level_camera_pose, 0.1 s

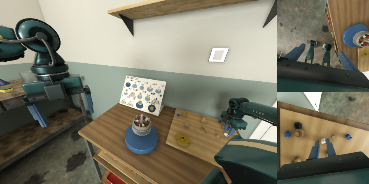R 564 467 419, 16 99 1, -3 2 -100, 22. L -214 186 231, 0 100 0, 87 0 50, 110. Base. Head -30 25. Camera 518, 0 42 91, 100 0 0
R641617355516599501497502400022 L447547308500600500587500550110 B500500500 E500500

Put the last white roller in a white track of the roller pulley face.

R641620355516599501497502400022
